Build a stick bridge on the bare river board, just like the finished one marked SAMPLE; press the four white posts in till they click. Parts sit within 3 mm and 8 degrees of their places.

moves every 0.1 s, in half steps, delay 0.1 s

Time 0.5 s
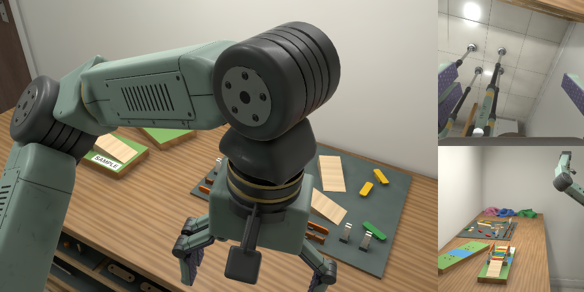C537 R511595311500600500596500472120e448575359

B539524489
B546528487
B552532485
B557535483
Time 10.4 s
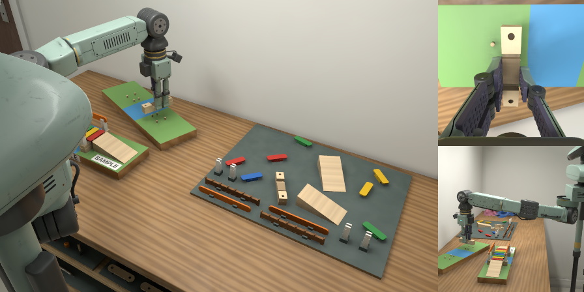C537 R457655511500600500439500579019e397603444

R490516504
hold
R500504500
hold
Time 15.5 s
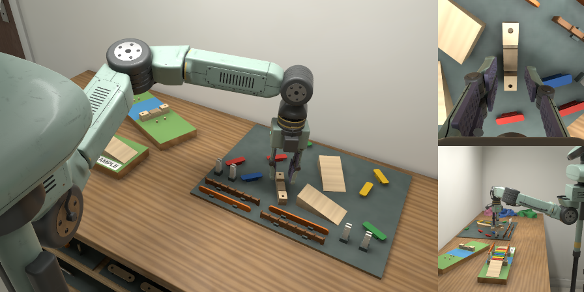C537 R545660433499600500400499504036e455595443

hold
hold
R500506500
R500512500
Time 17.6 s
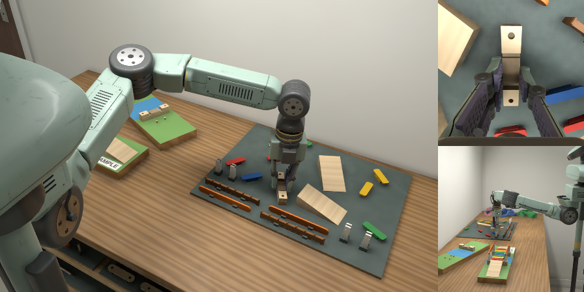C537 R545668433500600501400500504019e456598444

R495458504
R489452509
R480450517498502501500
R473454524498504501500
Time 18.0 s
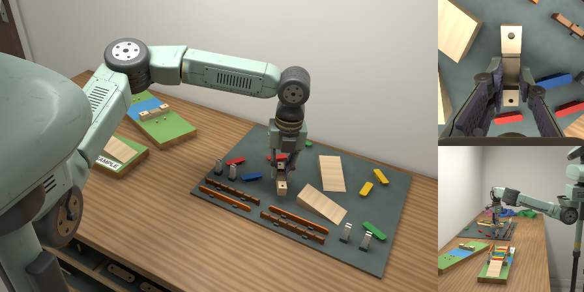C537 R543659434500600501400500504019e454595444

R461460537500506500500
R451466548500508500500
R439474558500510500500
R433482563498514501500
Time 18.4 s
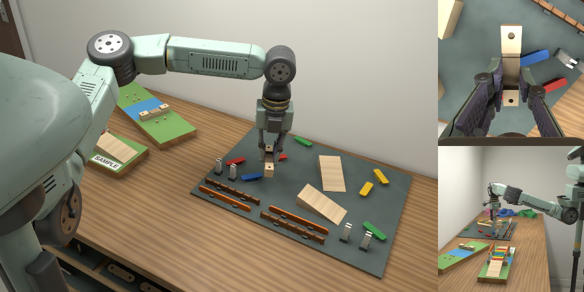C537 R535651442500600500400500509019e446591445

R426488570500518500500
R423494573500520500500
R417498578501522502500
R418500577500522503500
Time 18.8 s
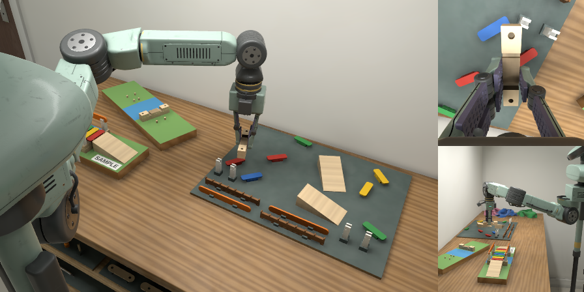C537 R519649457501600500402501522019e431591446

R421500577500520500500
R418500579500520500500
R415500579500522500500
R418502577501522502500
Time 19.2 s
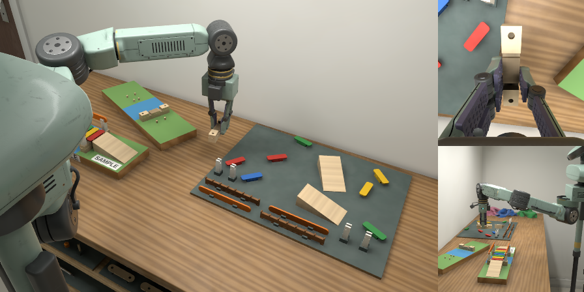C537 R502649473501600500407501537019e417594447

R420502575501522502500
R418500577501522502500
R417500578500522500500
R420500578500522500500
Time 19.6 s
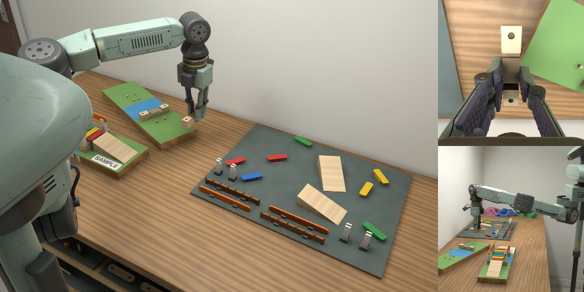C537 R486649489500600500414500551019e407596446

R420500578501522502500
R418500577501522502500
R417500578501520502500
R418500577501520502500
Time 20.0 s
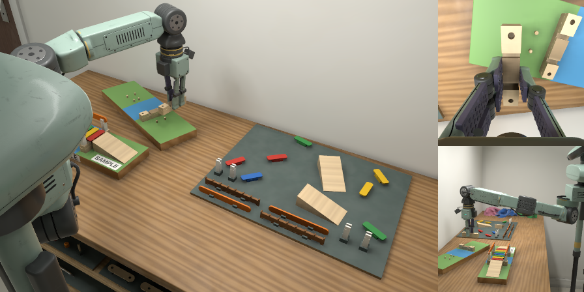C537 R469649505500600499423501564019e402599445

R420502578503522500500
R423504575503520500500
R421508574501518502500
R423512573501514502500
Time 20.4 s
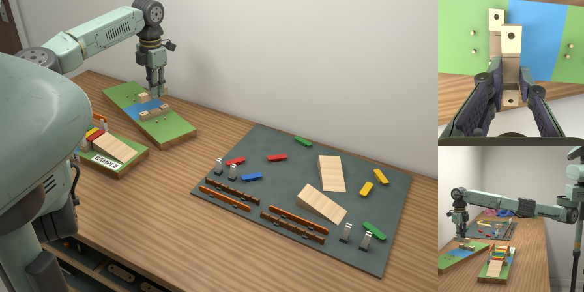C537 R452650521500600500433501574019e403601446

R433518563501510502500
R448524553
R465528539503502500500
R477530525503502500500
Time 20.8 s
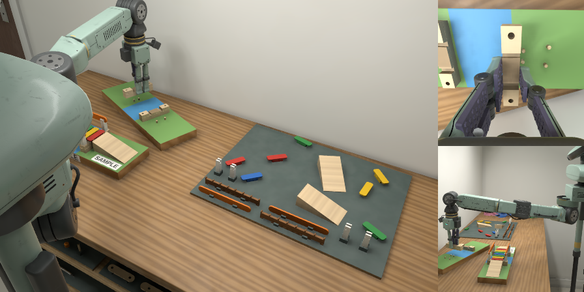C537 R439654533500600499438501578019e410605448

R491526514
R497518505
hold
R500502500
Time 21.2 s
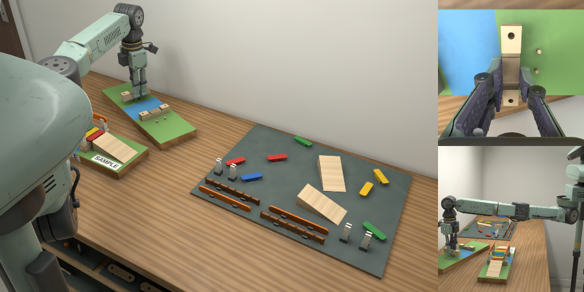C537 R437659535500600500438500579019e411608449

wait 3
R500502500
R500504500
R502512499
R500518500
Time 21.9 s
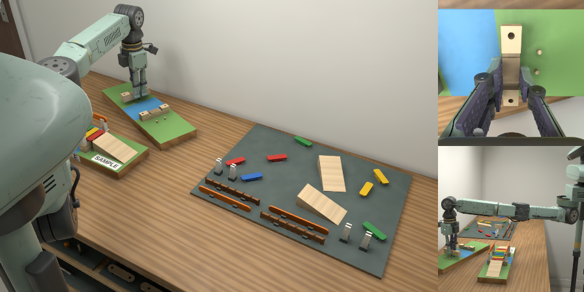C537 R437659535500600500438500579019e411608449

R498520501
R498514501
R498508501
hold
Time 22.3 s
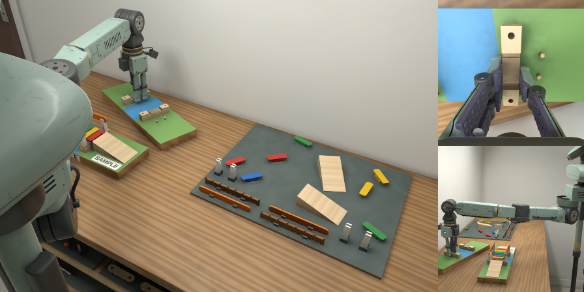C537 R437663535500600500438500579019e410610449

hold
R498502501500500500515
R498502501500500500513
hold
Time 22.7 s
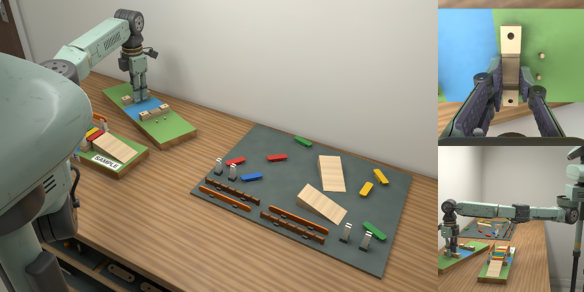C537 R436663536501600500438500579023e410610449

hold
hold
hold
R502492499
R502478499
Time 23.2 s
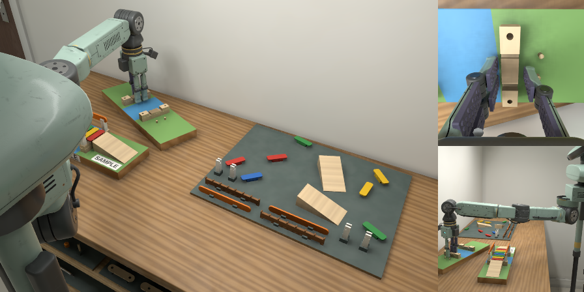C537 R436663536501600500438500579033e410610449

R502462499
R503452497
R511452485500500500486
R525460471500502500500
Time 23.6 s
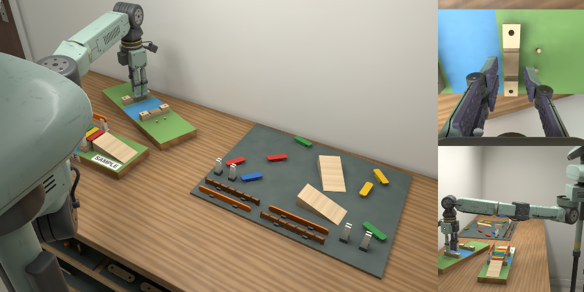C537 R437656535501600500438500579032e412607449

R540470452500504500500
R554478434500506500500
R565486419500510500500
R571494414497516500500
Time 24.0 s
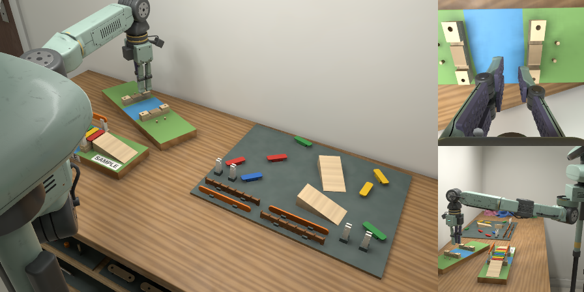C537 R444649526500600501440499580019e403602446

R574498412497520500500e476498491
R576500410497522500500
R573502410499524498500
R576502410499526498500
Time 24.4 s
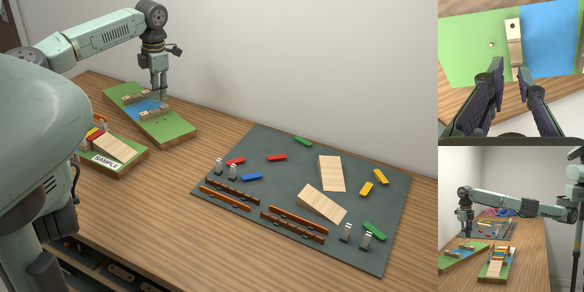C537 R459649508500600501451499587019e397600443

R576504410497526500500
R578504410497528500500
R577502412497528500500
R576502410499526498500
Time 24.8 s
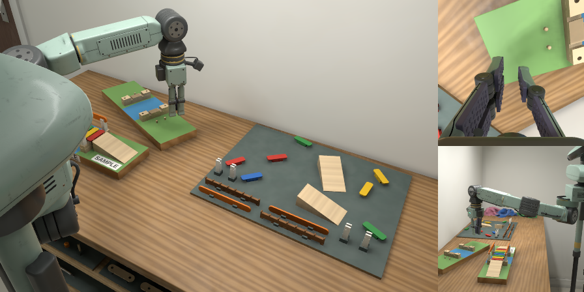C537 R474649490500600501468499595019e397599443

R576502410499526498500
R574502412499526498500
R576502410497526500500
R576502407497528500500
